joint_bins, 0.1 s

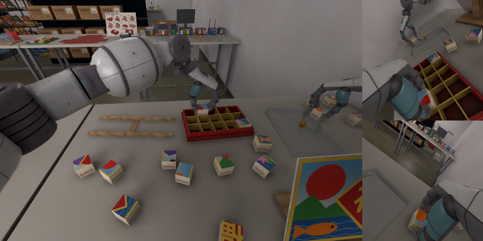R joints -14 75 61 93 82 -62 -2, 582 -795 49, 0 0 -100, 99 -16 0, 51, tips 21 22 153, 30 94 155, 6 94 154. L joints 123 4 -82 73 104 -66 -38, 741 -292 72, 3 1 -100, 21 98 1, 40, tips 22 -27 153, 30 -86 155, 6 -87 154. Torso joints 253. Base. Camera 267 -28 431, 73 -25 -63, -33 -94 0

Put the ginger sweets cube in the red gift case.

128 128 128 128 128 128 128 110 128 128 128 128 128 128 128 128 128 128 128 128 128 128 128 128 53 128 128 128 128 128 128 128 128 128 128 128 128 128
